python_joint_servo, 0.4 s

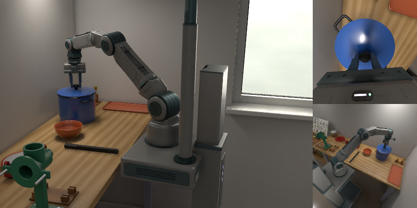R joints 21 47 -10 57 7 76 -144, 649 -281 1048, 0 0 -100, -91 -42 0, 33. Torso joints 538. Base. Camera -390 1454 1590, 30 -90 -31, -95 -32 1
arm.servo_j([0.362, 0.824, -0.173, 0.997, 0.127, 1.330, -2.512])
arm.gripper.move(0.033)
torso.move(0.538)
base.move(0.000, 0.000, 0.000)

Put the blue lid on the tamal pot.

arm.servo_j([0.363, 0.828, -0.171, 1.002, 0.127, 1.319, -2.512])
arm.gripper.move(0.023)
